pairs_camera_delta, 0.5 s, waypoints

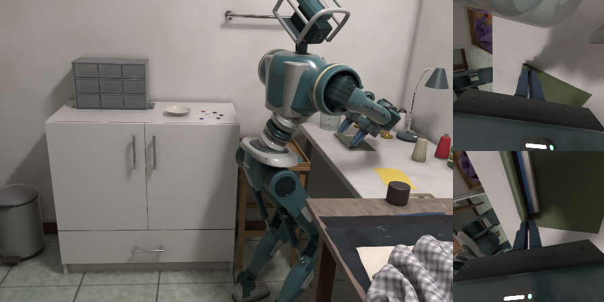R 601 -40 1948, -57 78 25, 82 51 26, 5. L 588 -105 2129, -57 78 26, 82 51 26, 5. Base. Camera 1416, 4 -94 -35

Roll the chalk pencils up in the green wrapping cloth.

R: position x=+2 y=+0 z=+1 rotation rx=-0.1 ry=+0.0 rz=-0.1 grip=+11 | L: position x=+2 y=+0 z=+0 grip=+11 | base forward=+0 left=+0 turn_left=+0.0
